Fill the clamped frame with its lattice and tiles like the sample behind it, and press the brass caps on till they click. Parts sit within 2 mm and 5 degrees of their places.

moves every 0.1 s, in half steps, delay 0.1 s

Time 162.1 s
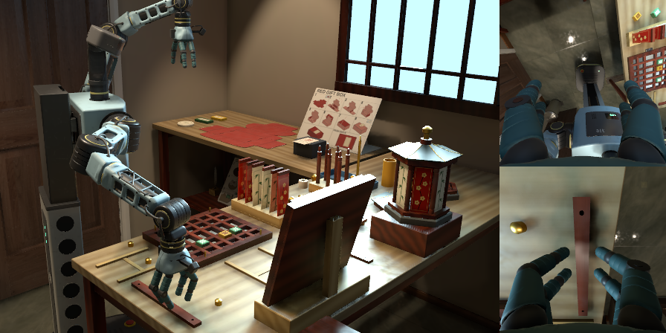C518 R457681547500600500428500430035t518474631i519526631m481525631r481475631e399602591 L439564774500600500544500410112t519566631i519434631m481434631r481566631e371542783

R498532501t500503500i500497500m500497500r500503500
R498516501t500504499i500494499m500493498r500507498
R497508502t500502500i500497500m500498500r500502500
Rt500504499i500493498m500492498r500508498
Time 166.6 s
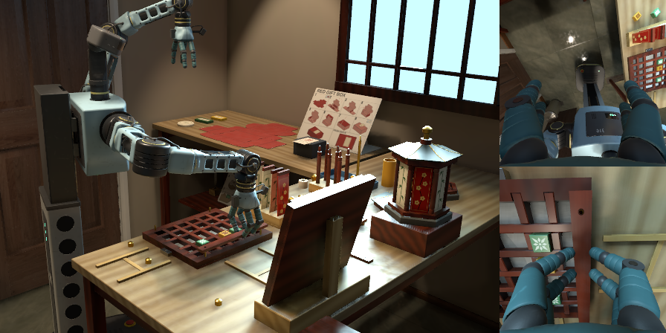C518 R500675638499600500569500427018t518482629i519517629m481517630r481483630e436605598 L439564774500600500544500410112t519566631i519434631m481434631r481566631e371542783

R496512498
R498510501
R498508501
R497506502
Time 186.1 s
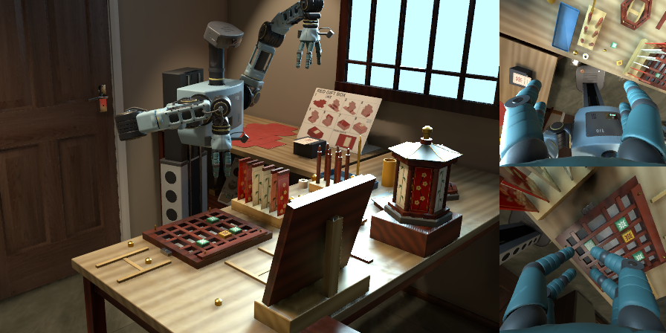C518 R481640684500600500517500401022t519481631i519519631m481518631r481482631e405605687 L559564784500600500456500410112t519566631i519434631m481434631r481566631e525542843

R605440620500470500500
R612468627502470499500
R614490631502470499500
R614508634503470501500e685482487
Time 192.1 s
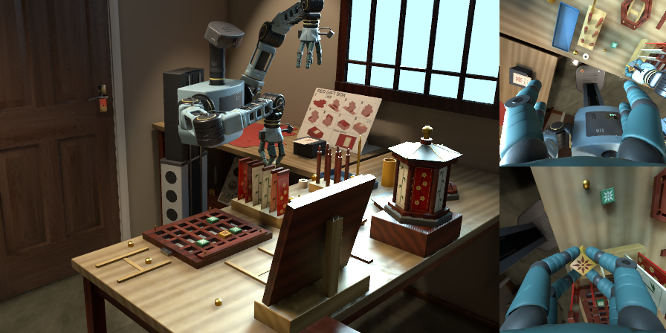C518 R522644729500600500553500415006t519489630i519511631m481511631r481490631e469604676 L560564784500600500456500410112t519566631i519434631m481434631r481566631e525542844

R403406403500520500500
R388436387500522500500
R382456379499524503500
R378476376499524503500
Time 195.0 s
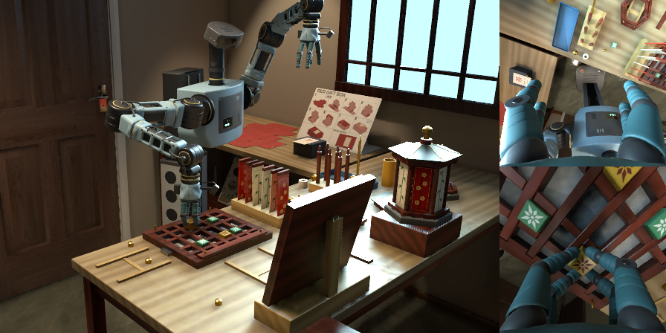C518 R456677660499600500496500400006t519489631i519511631m481511631r481490631e394600699 L559564784500600500456500410112t519566631i519434631m481434631r481566631e525542843

R498516501
R499510503t500506497i500490496m500491496r500509496
R499506503t500502499i500497499m500497499r500503499
R499504503t500499500i500501500m500501500r500499500
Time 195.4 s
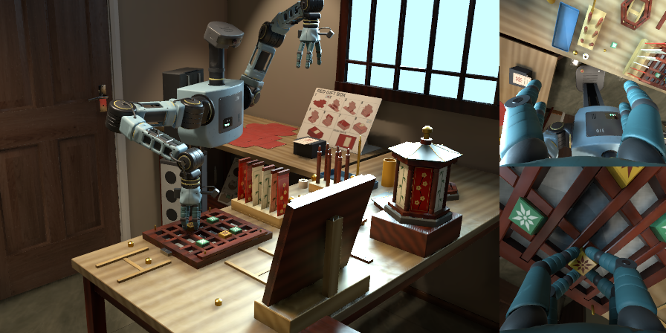C518 R456681660499600500496500400006t519489631i519511631m481511631r481490631e395600698 L559564784500600500456500410112t519566631i519434631m481434631r481566631e525542843

Rt500497500i500503500m500503500r500497500
Rt500495500i500505500m500505500r500495500
Rt500491500i500509500m500509500r500491500
Rt500490500i500510500m500510500r500490500
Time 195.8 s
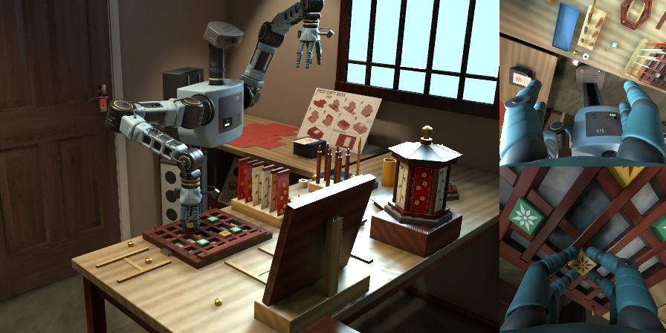C518 R456681660499600500496500400010t519487630i519513630m481514631r481487631e395600698 L559564784500600500456500410112t519566631i519434631m481434631r481566631e525542843

Rt500491501i500510501m500509501r500490501
Rm500507501r500492501
Ri500506501
Ri500504501
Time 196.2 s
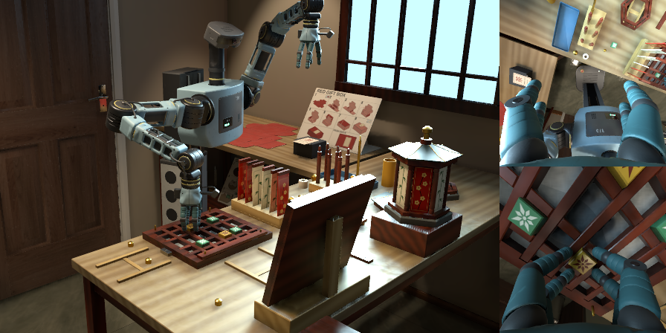C518 R456681660499600500496500400027t519478630i519522630m481522631r481479631e395600698 L559564784500600500456500410112t519566631i519434631m481434631r481566631e525542843

hold
Rt499498501i500502501m500502501r500499501
Rt499499501i500501501m500501501
Ri500500501r500500501
Rt500500501m500500501r500500501
Ri500499501r500501500
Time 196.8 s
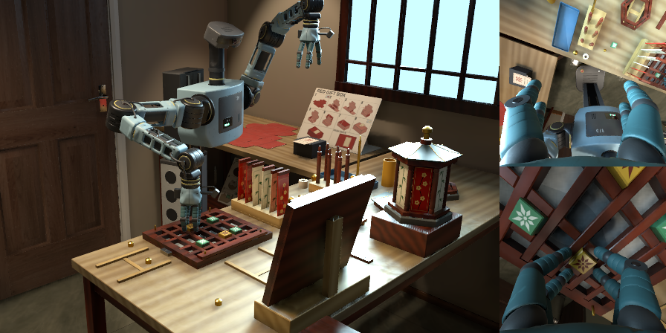C518 R456681660499600500496500400030t518477631i519523631m481524631r481477631e395600698 L559564784500600500456500410112t519566631i519434631m481434631r481566631e525542843

R499498503t500501500m500499500
R499488503t500495500i500504500m500504500r500496500
R501470502500502500500i500505500r500496500
R511452502500504500500t501497500i500503500m500502500r500497500
R544450502500510500500i500500499m500500499
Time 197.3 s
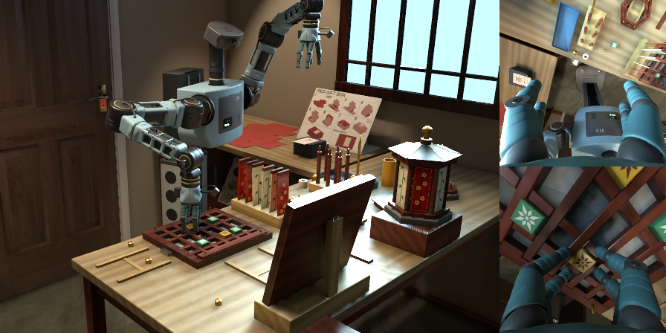C518 R456678659499600500495500400037t518474632i519526632m481526632r481475632e395599698 L559564783500600500455500410112t519566631i519434631m481434631r481566631e525542843

R584458500500516500500
R622476497500522500500
R647488495500528500500
R661496495499534498500
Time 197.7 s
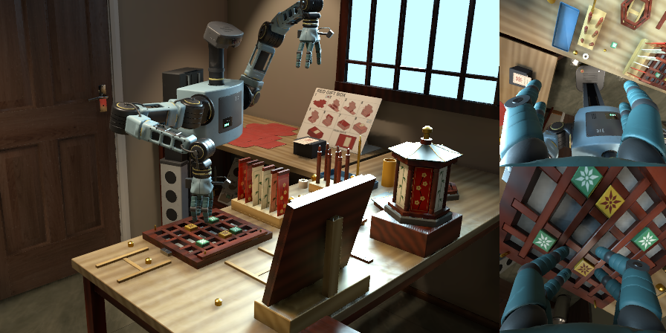C518 R468672659499600500487500401036t519474632i519526631m481526631r481474632e401601691 L559564784500600500456500410112t519566631i519434631m481434631r481566631e525542843

R668498498499540498500
R671498498499542498500
R671498498499544498500e654530450
R671498498498542497500e660520467
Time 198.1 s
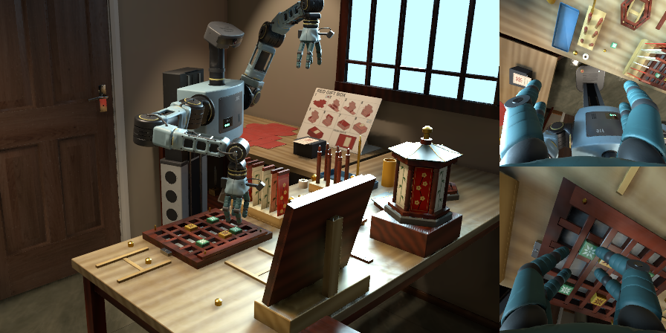C518 R497671658499600501465500406036t519474632i519526631m481526631r481474632e424607677 L560564784500600500455500410112t519566631i519434631m481434631r481566631e525542844

R671498495496542498500e665518485
R669496495496540498500e669514502
R665498497498538497500
R651500497498532497500
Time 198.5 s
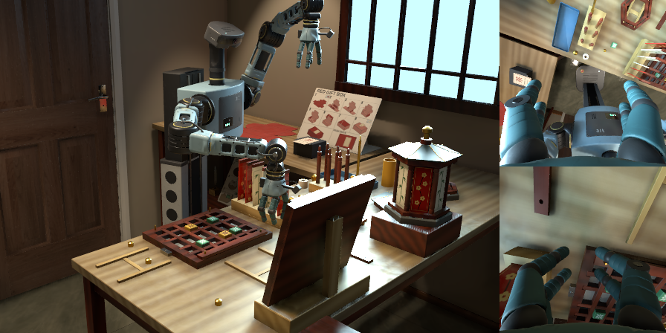C518 R526671657499600501443500418036t519474632i519526631m481526631r481474632e453611673 L560564784500600500455500410112t519566631i519434631m481434631r481566631e525542844

R630504498496526498500
R595514500496518498500
R562522500
R531522499496506498500
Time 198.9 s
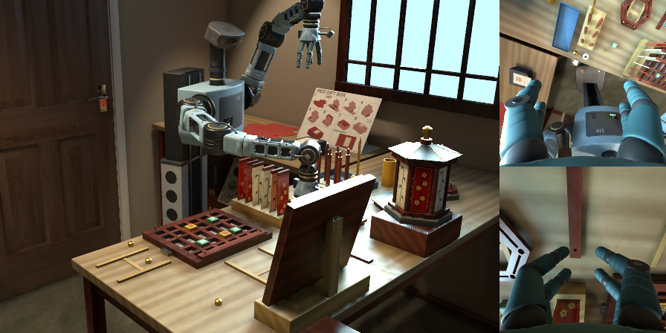C518 R550672656499600501430500429036t519474632i519526631m481526631r481474632e478613680 L560564784500600500456500410112t519566631i519434631m481434631r481566631e525542844

R511514498
R502508499
hold
R498500501
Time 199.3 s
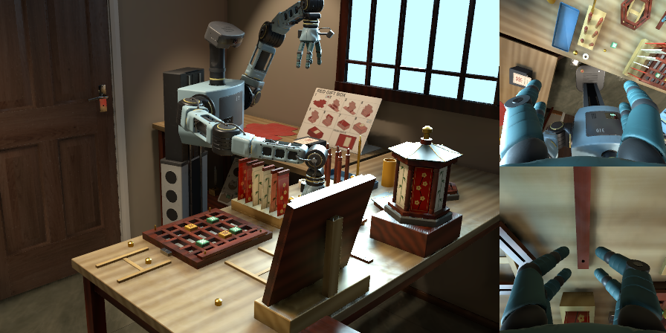C518 R554676656500600500428500431036t519474632i519526631m481526631r481474632e483614683 L559564784500600500455500410112t519566631i519434631m481434631r481566631e525542844

hold
hold
R497510502
R497524502
R497542502
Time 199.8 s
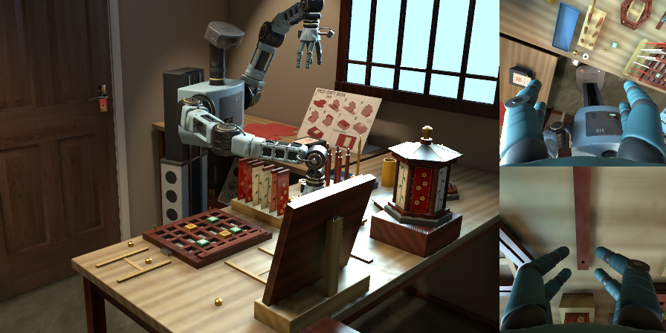C518 R555676656500600500428500431036t519474632i519526631m481526631r481474632e483614683 L560564784500600500456500410112t519566631i519434631m481434631r481566631e525542844

R499552503
R499546503
R499532503t500502499r500502499
R498516504t500507498i500492498m500492498r500509497
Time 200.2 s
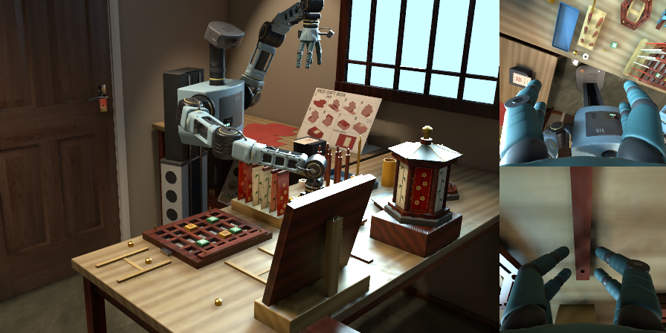C518 R554685656500600500428500431036t519474632i519526631m481526631r481474632e484618684 L560564784500600500456500410112t519566631i519434631m481434631r481566631e525542844

R498508504t500503500i500497500m500497500r500503500
Rt500507499i500490498m500490498r500510498
Rt500513496i500481494m500481494r500519494
Rt500514495i500480493m500480493r500520492
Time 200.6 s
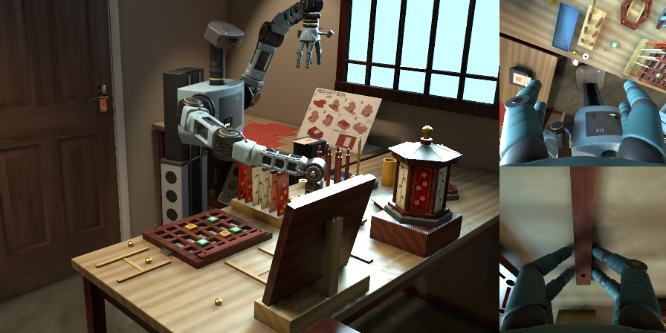C518 R555686656500600500428500431026t519478631i519521630m481521630r481480630e484619685 L559564784500600500456500410112t519566631i519434631m481434631r481566631e525542844

Rt500512496m500482493r500520492
Rt500516494i500477489m500476489r500526488
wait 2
R497496499
R497486499500498500500
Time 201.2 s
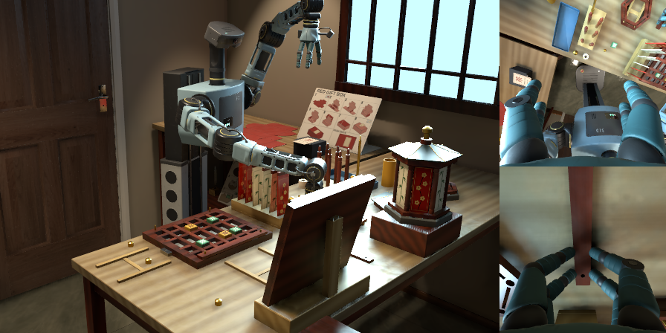C518 R555687656500600500428500431018t519483629i519517629m481517629r481483629e484619685 L560564784500600500456500410112t519566631i519434631m481434631r481566631e525542844

R496462501500496500500
R488440500500492500500
R458424494500484500500e448466467
R422422487500474500500e414464453
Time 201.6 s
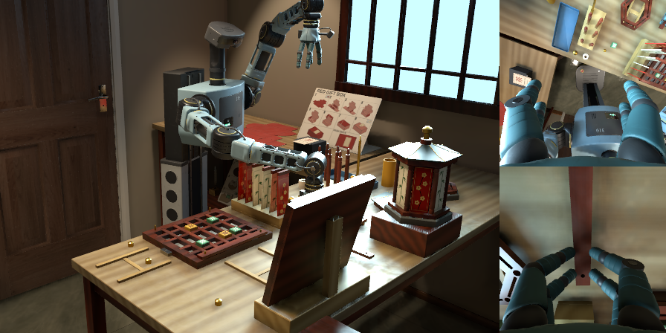C518 R554680655500600500430500428018t519483629i519517629m481517629r481483629e483617683 L560564784500600500455500410112t519566631i519434631m481434631r481566631e525542844

R383438478500462500500e380466447
R355460473500452500500
R339480469501446502500
R332490469501440502500
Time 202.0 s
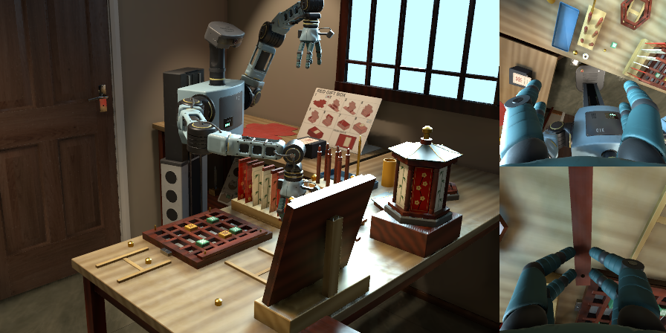C518 R534670651501600499449499414018t519483629i519517629m481517629r481483629e463611675 L559564784500600500456500410112t519566631i519434631m481434631r481566631e525542844

R331496472501436502500
R330498477501434502500
R328498489501432502500
R327498499501432502500
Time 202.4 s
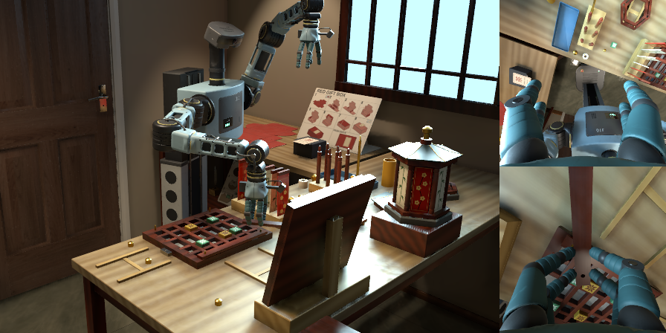C518 R505670646501600499484499401018t519483629i519517629m481517629r481483629e436609674 L559564784500600500456500410112t519566631i519434631m481434631r481566631e525542844

R327498513501432502500
R329498523501432502500
R329498535501434502500e372470589
R331498541501436502500e380474602
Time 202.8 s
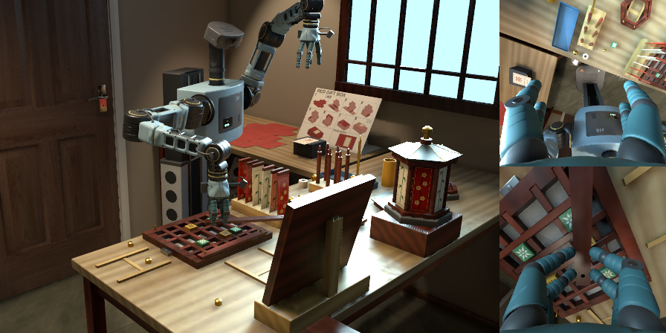C518 R475670648501600499525499403018t519483629i519517629m481517629r481483629e411604683 L559564784500600500456500410112t519566631i519434631m481434631r481566631e525542844

R334500546501440502500e395482609
R342500546501446502500
R355502545501456502500
R374508537501464502500
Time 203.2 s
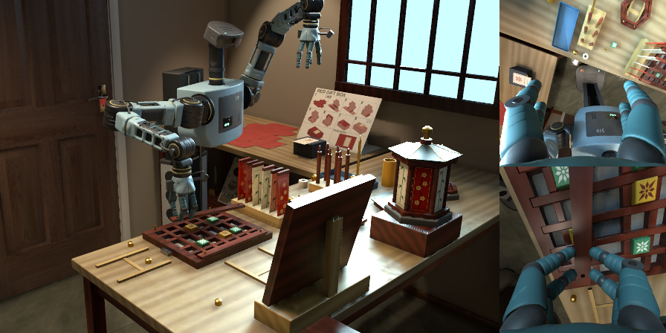C518 R447670655501600499557499418018t519483629i519517629m481517629r481483629e392600702 L559564784500600500455500410112t519566631i519434631m481434631r481566631e525542844

R408516527501474502500
R442524517501484502500
R471524510501492502500
R489518505
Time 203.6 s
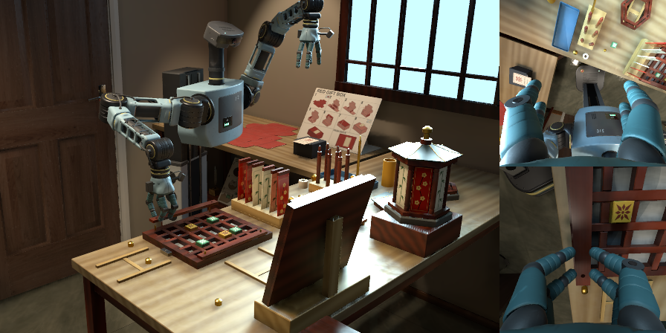C518 R432673659500600500568499427018t519483629i519517629m481517629r481483629e385597716 L559564784500600500456500410112t519566631i519434631m481434631r481566631e525542844

hold
R499502503
hold
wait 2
R499502503502500499500e498506501
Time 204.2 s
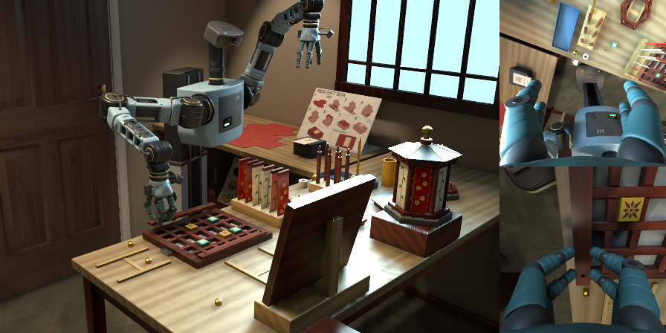C518 R431675660500600500569500427018t519483629i519517629m481517629r481483629e384597716 L559564784500600500456500410112t519566631i519434631m481434631r481566631e525542844

R501508504e501510497
R501512504
R499512503
R499510503
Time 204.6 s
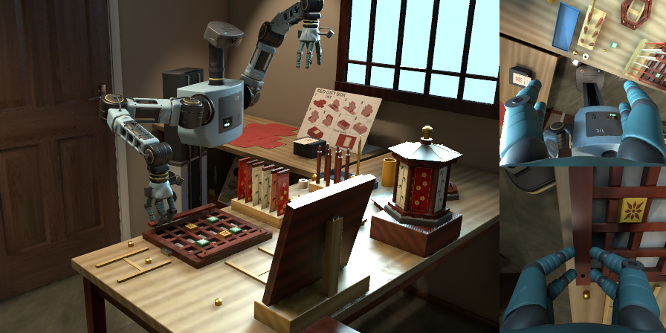C518 R431677660500600501569500427018t519483629i519517629m481517629r481483629e384598716 L559564784500600500456500410112t519566631i519434631m481434631r481566631e525542843

R501508504
R501506504t499514494i500476488m500476488
R499504503
hold
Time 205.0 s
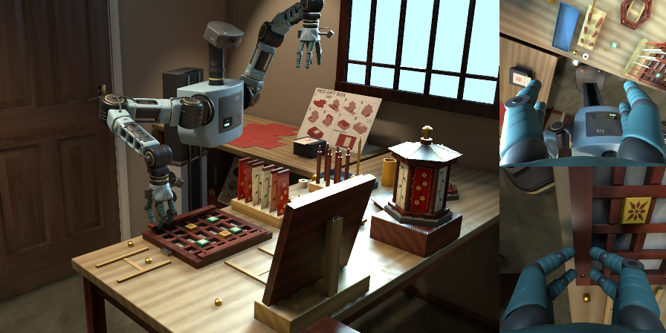C518 R431678660500600501569500427018t519483629i519517629m481517629r481483629e385598715 L559564784500600500456500410112t519566631i519434631m481434631r481566631e525542843

hold
hold
R499506503
R499514503t500511496i500481492m500481492r500519492
R499514503t500504499i500494498m500493498r500507498
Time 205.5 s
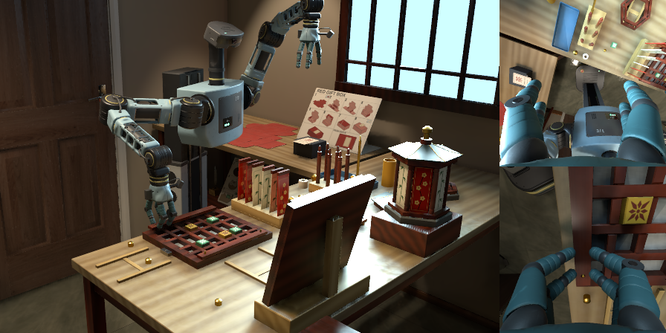C518 R431679660500600501569500427018t518483629i519517629m481517629r481483629e385598715 L559564784500600500456500410112t519566631i519434631m481434631r481566631e525542843

R499510503t500499500i500501500m500501500r500499500
R499504503t500497500i500503500m500503500r500497500
Rt500497500i500503500m500503500r500497500
hold
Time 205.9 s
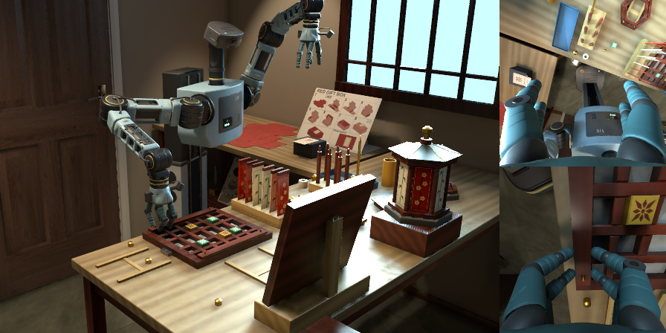C518 R431681660500600501569500427023t518480630i519520630m481520630r481481630e385599714 L559564784500600500456500410112t519566631i519434631m481434631r481566631e525542843

Rr500498500
Rt500498501i500503501m500502501r500497501
Rt500497501i500503501m500503501r500497501
Ri500503501r500497501
hold
Rt500499500i500502500m500502500
Rr500499500
Ri500501500
hold
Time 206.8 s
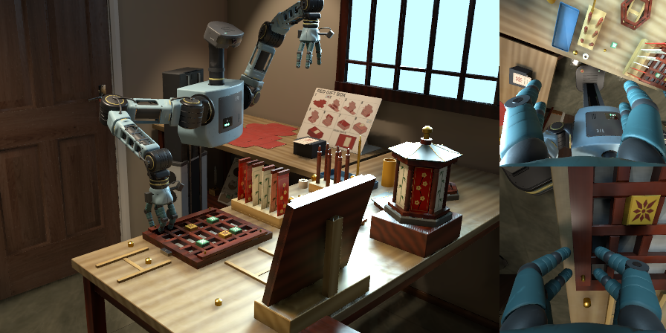C518 R431681660500600501569500427033t518476631i519525631m481525631r481476631e385599714 L559564784500600500456500410112t519566631i519434631m481434631r481566631e525542843

R499492503
R499480503t500496500i500504500m500503500r500496500
R499458503
R501434502m500503500
R506404501498500501500e495488518
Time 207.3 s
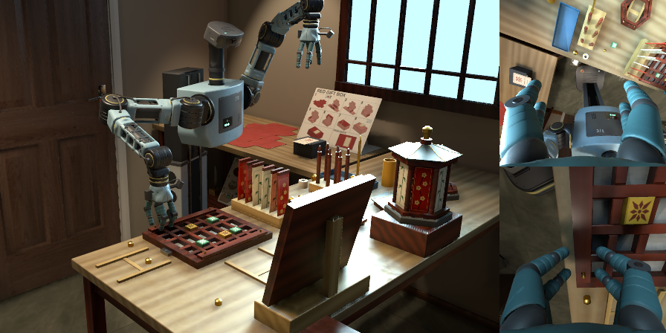C518 R431678660500600501569500427038t518473631i519527631m481527631r481473631e385598715 L559564784500600500456500410112t519566631i519434631m481434631r481566631e525542843

R512378500e499486510
R528358499498500504500e504488495
R546350497
R572356493498498504500
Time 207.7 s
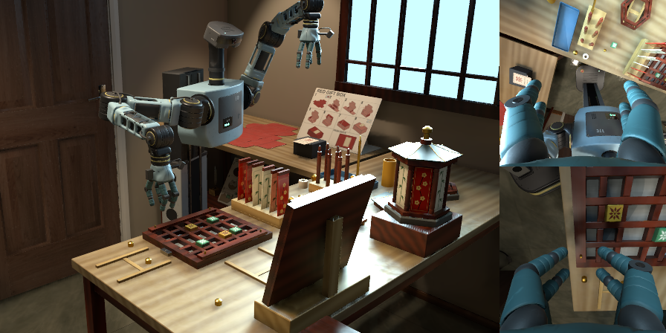C518 R433659660500600500569500427041t518472631i519529631m481528631r481472631e384596718 L559564784500600500456500410112t519566631i519434631m481434631r481566631e525542843

R598370489498498504500
R623394487498498504500
R642418483497498502500e586488384
R655448482497498502500e606504378
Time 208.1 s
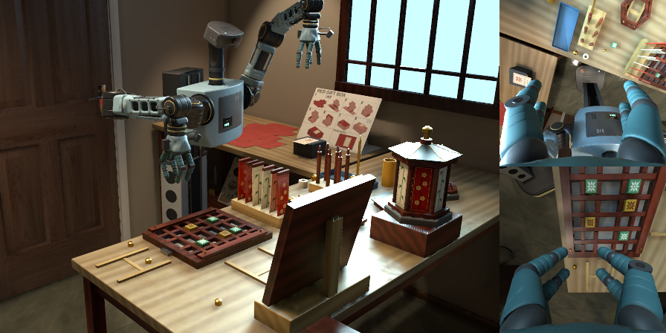C518 R448636657497600498569501428041t518472631i519529631m481528631r481472631e391593705 L559564784500600500456500410112t519566631i519434631m481434631r481566631e525542844

R657470484497500502500
R622488489
R580496495
R547498498
